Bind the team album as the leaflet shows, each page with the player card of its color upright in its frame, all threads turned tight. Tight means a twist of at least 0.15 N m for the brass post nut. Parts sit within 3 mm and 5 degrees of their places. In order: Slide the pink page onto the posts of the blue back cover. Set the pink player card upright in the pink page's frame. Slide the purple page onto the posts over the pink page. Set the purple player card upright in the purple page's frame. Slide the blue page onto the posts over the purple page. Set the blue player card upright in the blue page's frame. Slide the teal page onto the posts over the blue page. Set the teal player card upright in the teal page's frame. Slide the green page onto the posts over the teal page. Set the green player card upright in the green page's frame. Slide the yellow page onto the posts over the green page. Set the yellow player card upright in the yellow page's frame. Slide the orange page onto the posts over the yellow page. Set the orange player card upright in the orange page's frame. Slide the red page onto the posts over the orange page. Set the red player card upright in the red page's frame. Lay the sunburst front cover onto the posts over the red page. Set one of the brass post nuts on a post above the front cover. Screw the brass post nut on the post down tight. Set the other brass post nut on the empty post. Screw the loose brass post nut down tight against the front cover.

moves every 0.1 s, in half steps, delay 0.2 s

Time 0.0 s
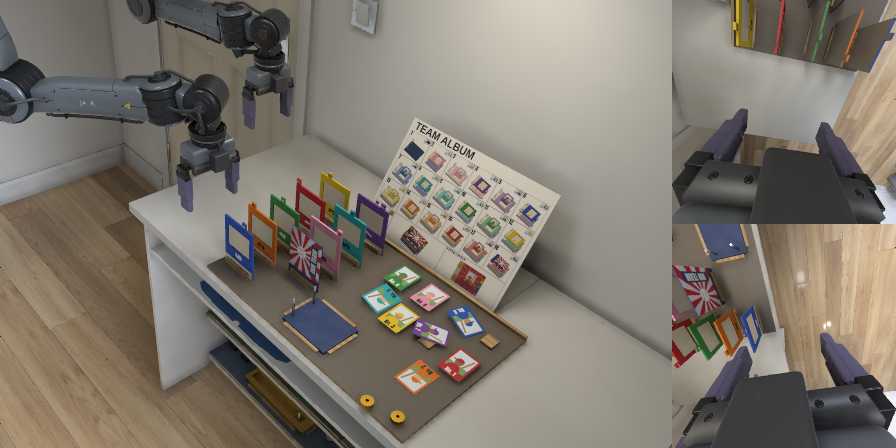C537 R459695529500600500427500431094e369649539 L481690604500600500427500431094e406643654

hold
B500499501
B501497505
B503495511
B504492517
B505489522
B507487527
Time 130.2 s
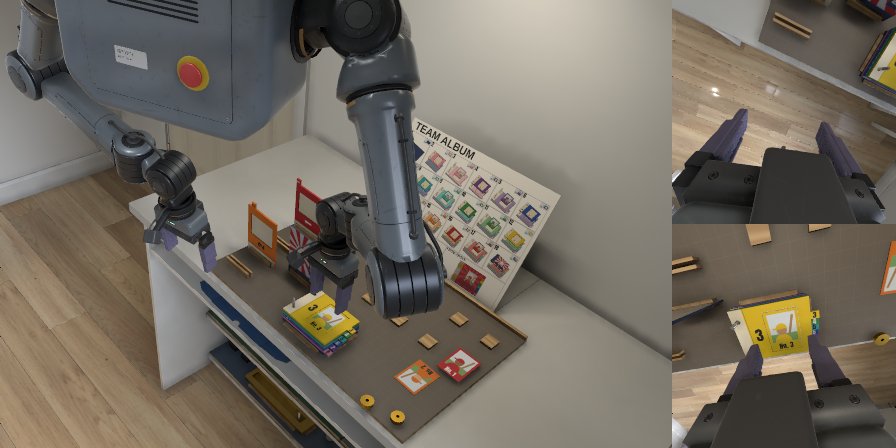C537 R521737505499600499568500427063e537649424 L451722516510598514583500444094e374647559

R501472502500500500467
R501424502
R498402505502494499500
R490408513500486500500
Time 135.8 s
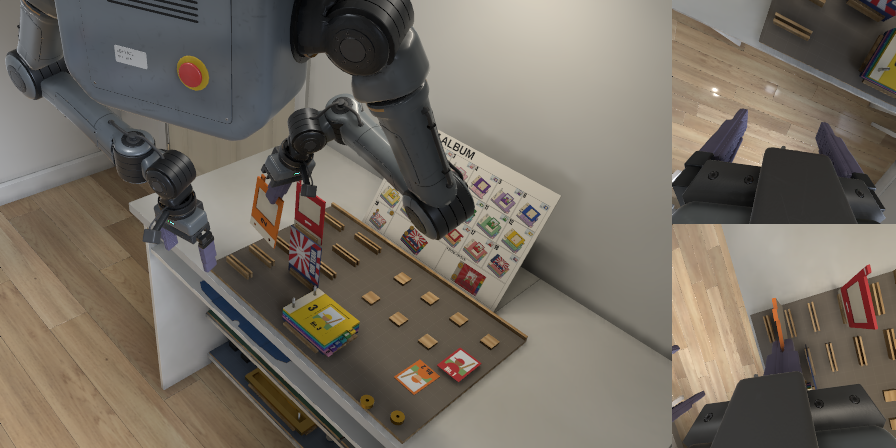C537 R491711551464590526581516556003e567653470 L451722516510598514583500444094e374647559

R562502422506550558500
R559504421504550559500
R556506420504550559500
R554508419504550559500
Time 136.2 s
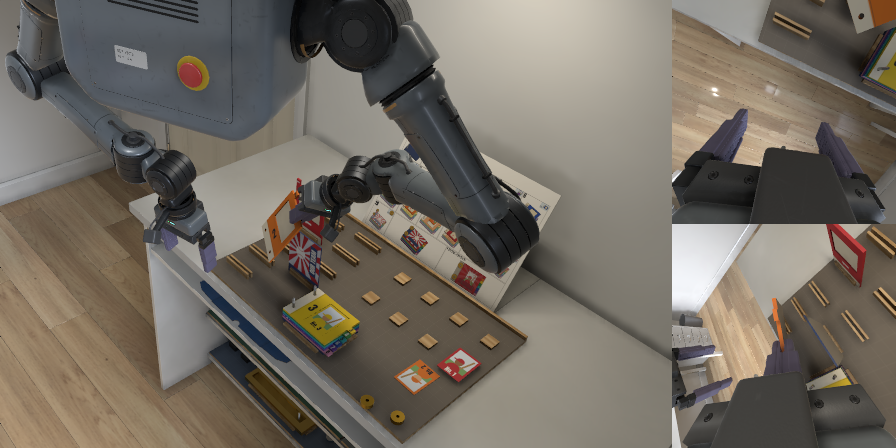C537 R503711534442568545582552526003e577635437 L451722516510598514583500444094e374647559

R551510416502550559500
R547510417502550559500
R541510419501550558500
R534510422502546553500
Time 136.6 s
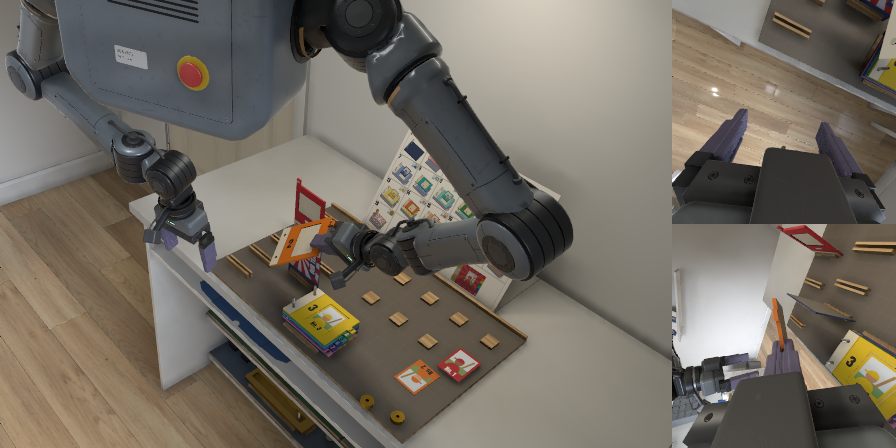C537 R515712516439540568555584500003e573624421 L451722516510598514583500444094e374647559

R528516435503538546500
R520528453501530536500
R511550474500518522500
R505568490499508509500
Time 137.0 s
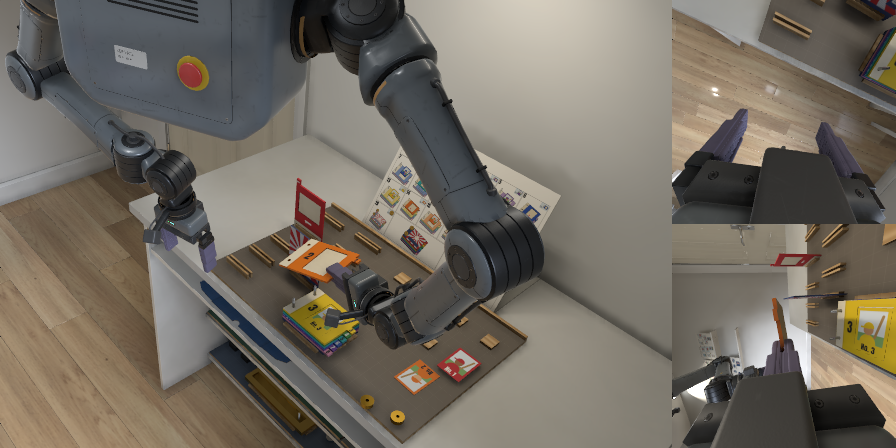C537 R523715501453518586518598490003e558627412 L451722516510598514583500444094e374647559

R501578497499504503500
R500574500
R498554501500500500500
R501532502
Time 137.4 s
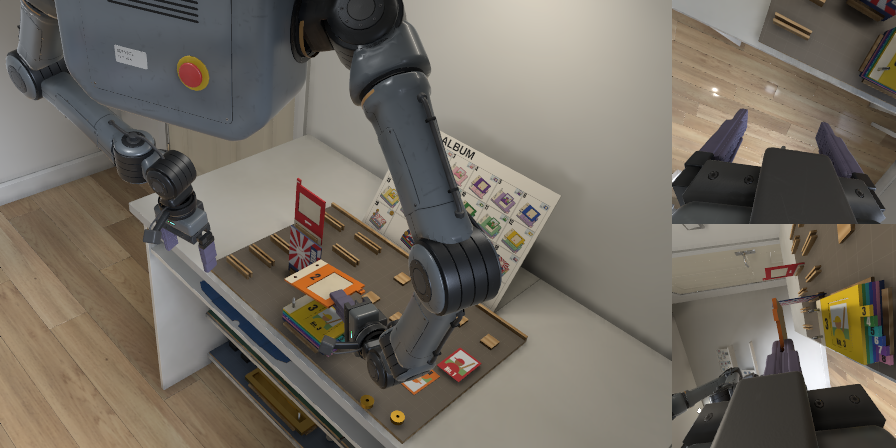C537 R524730498458515589510599489003e552639419 L451722516510598514583500444094e374647559

R500514500
hold
hold
hold
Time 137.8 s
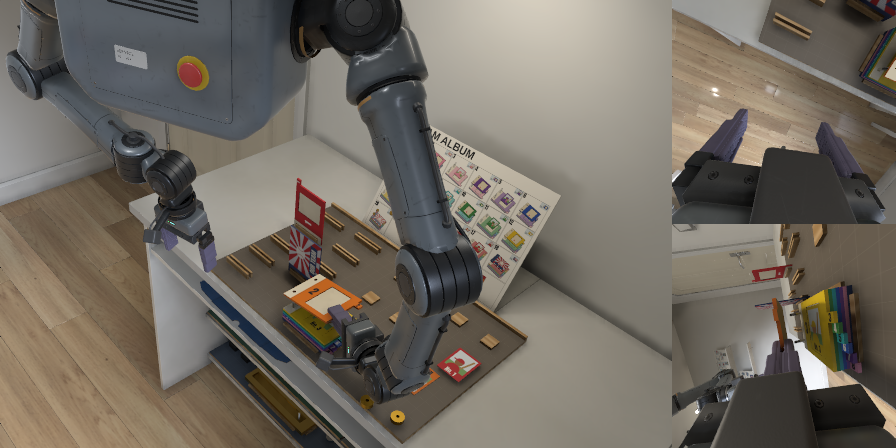C537 R523736498458515589510599489003e551642422 L451722516510598514583500444094e374647559

R502508499
R502514499497498499500
R499516503
R500516500500500500500
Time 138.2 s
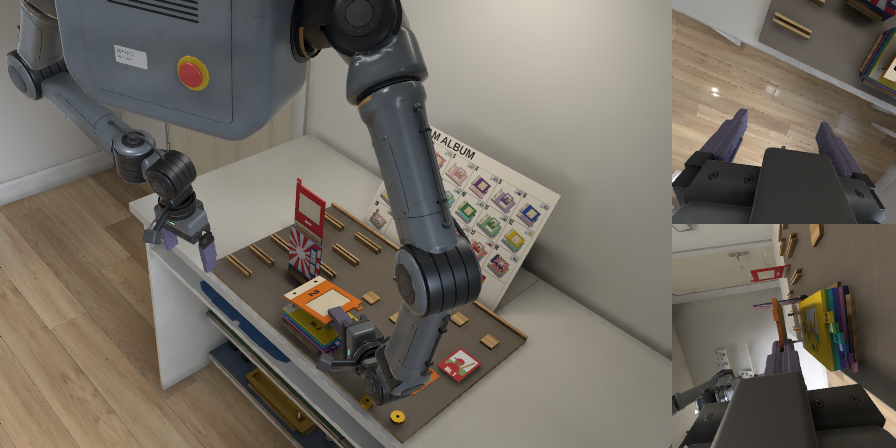C537 R524738498457516589511599488003e551643423 L451722516510598514583500444094e374647559

R500514500
R500512500
hold
hold
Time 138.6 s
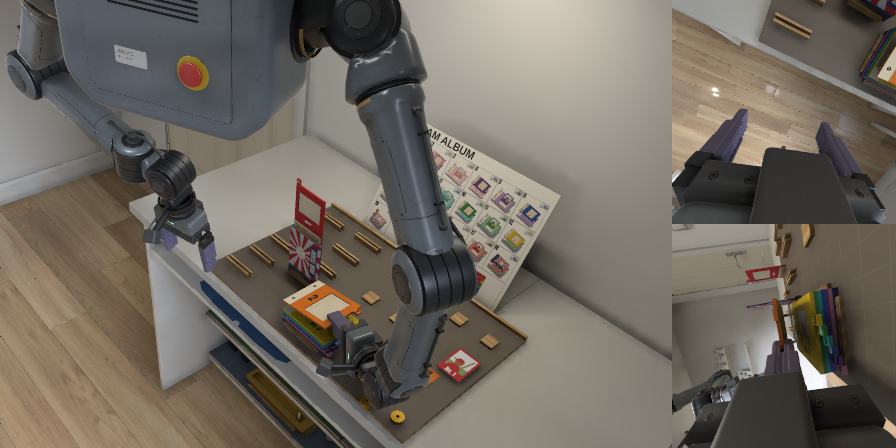C537 R524741498457515589511599488003e550645426 L451722516510598514583500444094e374647559

hold
R501506502
R501512502
R498516501
R498514501499500498511
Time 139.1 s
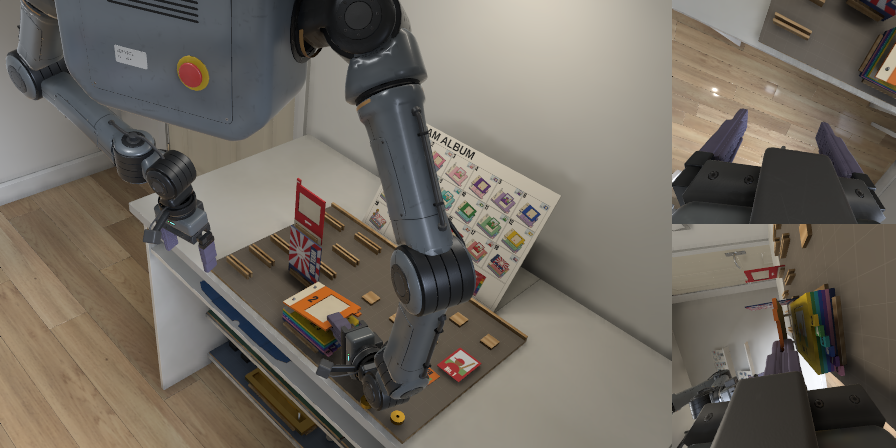C537 R524742498457515589511599488003e549647427 L451722516510598514583500444094e374647559

R500508500
R500504500500500500500
hold
R500500500
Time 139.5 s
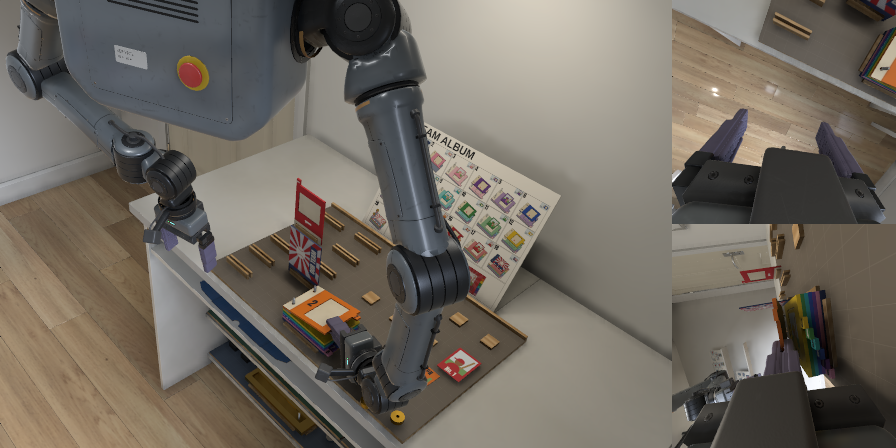C537 R523745498457516589512599488003e549648429 L451722516510598514583500444094e374647559

hold
hold
hold
R505500490
R511500479
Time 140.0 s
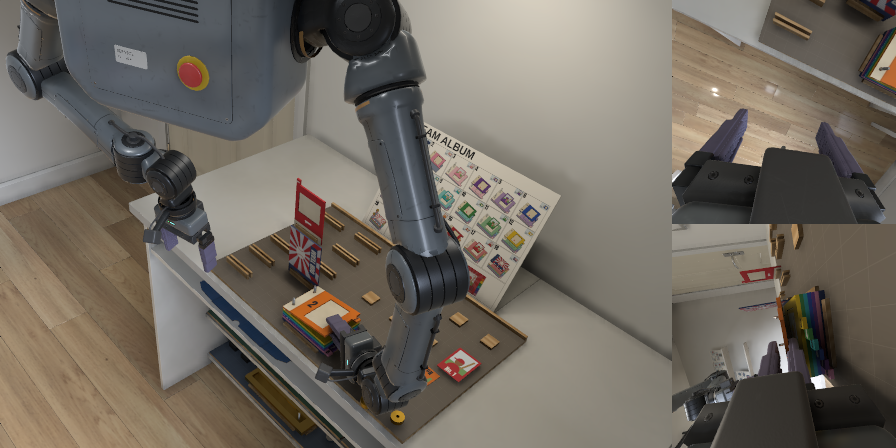C537 R523745499457516589511599488014e549648429 L451722516510598514583500444094e374647559

R517496467
R518488465
R513464473
R508442488497500499500
